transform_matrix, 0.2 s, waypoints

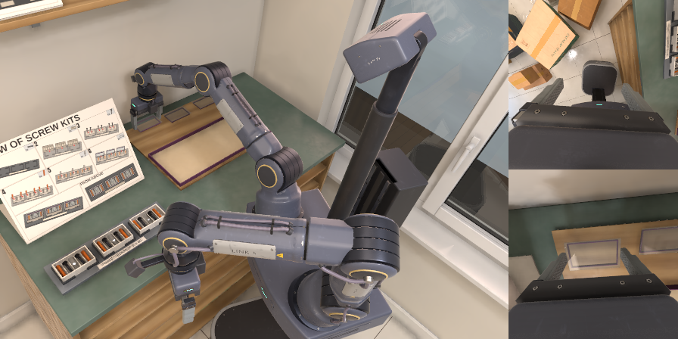R 354 -747 60, 4 -9 -99, -91 -42 0, 100. L 429 117 319, 0 0 -100, 0 -100 0, 110. Base. Camera 535 535 1135, -33 -62 -71, -93 34 13
right matrix: 0.415 -0.909 0.043 0.354 -0.904 -0.418 -0.091 -0.747 0.101 -0.001 -0.995 0.060; gripper: 0.100
left matrix: 1.000 0.000 -0.002 0.429 0.000 -1.000 0.001 0.117 -0.002 -0.001 -1.000 0.319; gripper: 0.110
base: 0.000 0.000 0.000

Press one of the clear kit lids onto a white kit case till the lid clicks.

right matrix: 0.416 -0.909 0.041 0.345 -0.904 -0.418 -0.088 -0.711 0.098 -0.001 -0.995 0.083; gripper: 0.090
left matrix: 1.000 0.000 -0.001 0.429 0.000 -1.000 0.000 0.117 -0.001 0.000 -1.000 0.318
base: 0.000 0.000 0.001
